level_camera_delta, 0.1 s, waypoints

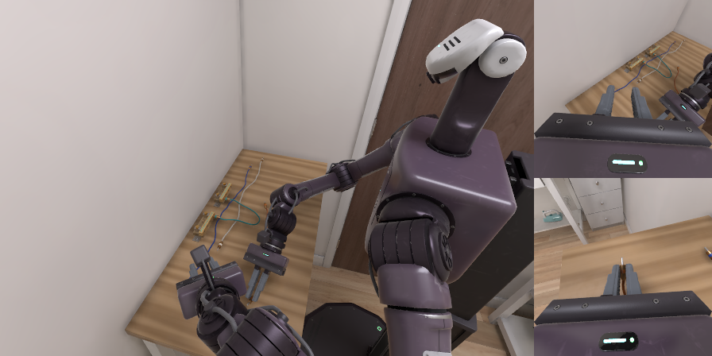R -17 668 361, -36 56 -75, -90 1 44, 9. L -120 493 326, -38 50 78, 90 0 44, 28. Base. Camera 730, 2 61 79, 100 -3 0

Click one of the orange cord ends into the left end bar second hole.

R485500544500526501491 L500500500500498500500 B500500500
